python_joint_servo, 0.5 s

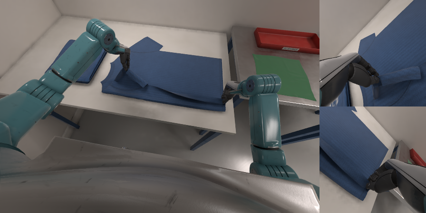R joints 20 14 -9 105 12 -89 12, 485 -244 59, -17 0 -99, 99 0 -17, 0, tips 16 39 125, 22 51 126, 5 51 124. L joints 47 34 -36 89 36 -83 29, 558 261 112, -19 -1 -98, -98 0 19, 0, tips 14 -38 125, 21 -51 126, 2 -47 124. Torso joints 329. Base. Camera 123 11 585, 45 8 -89, 18 -98 0
right.servo_j([0.352, 0.247, -0.149, 1.835, 0.203, -1.559, 0.201])
right.gripper.move(0.000)
right.move_thumb(0.016, 0.039, 0.125)
right.move_index(0.022, 0.051, 0.126)
right.move_middle(0.005, 0.051, 0.124)
left.servo_j([0.816, 0.589, -0.622, 1.556, 0.635, -1.449, 0.502])
left.gripper.move(0.000)
left.move_thumb(0.014, -0.038, 0.125)
left.move_index(0.021, -0.051, 0.126)
left.move_middle(0.002, -0.047, 0.124)
torso.move(0.329)
base.move(0.000, 0.000, 0.000)

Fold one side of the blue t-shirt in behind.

right.servo_j([0.384, 0.239, -0.159, 1.752, 0.201, -1.531, 0.191])
right.move_thumb(0.021, 0.078, 0.104)
right.move_index(0.018, 0.024, 0.111)
right.move_middle(0.005, 0.041, 0.118)
left.servo_j([0.869, 0.495, -0.656, 1.305, 0.599, -1.316, 0.418])
left.move_thumb(0.021, -0.077, 0.104)
left.move_index(0.018, -0.024, 0.112)
left.move_middle(0.005, -0.038, 0.118)
